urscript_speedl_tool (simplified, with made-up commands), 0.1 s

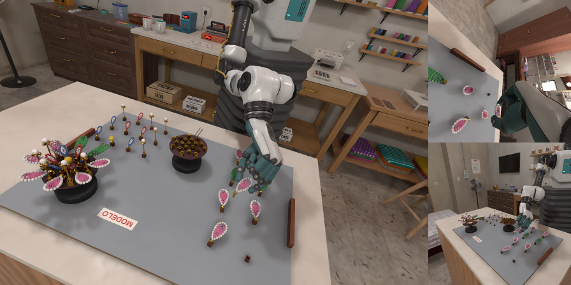R 132 349 329, -39 85 -35, 67 0 -74, 12, tips 15 27 124, 15 65 125, 6 44 71, -10 41 63, -21 40 56. Base. Camera 475, 10 60 79, 99 -16 0

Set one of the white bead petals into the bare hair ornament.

speedl(in_tool([0.004, -0.176, -0.078, 0.36, 0.02, 0.60]), a=5)
rq_move(255)
set_thumb([0.000, 0.000, 0.000])
set_index([0.000, 0.000, 0.000])
set_middle([0.000, 0.000, 0.000])
set_ring([0.000, 0.000, 0.000])
set_little([0.000, 0.000, 0.000])
set_base([0.000, 0.000, 0.00])
